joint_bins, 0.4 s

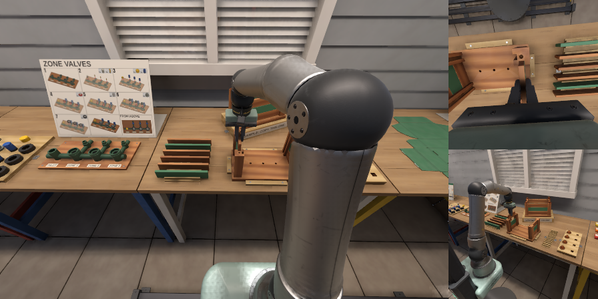R joints -9 16 2 97 -1 67 12, 520 95 1007, 0 0 -100, 0 100 0, 10. Torso joints 432. Base. Camera 14 151 1446, 71 1 -71, 1 -100 0

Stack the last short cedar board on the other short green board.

128 134 128 140 128 110 128 0 128 128 128 128
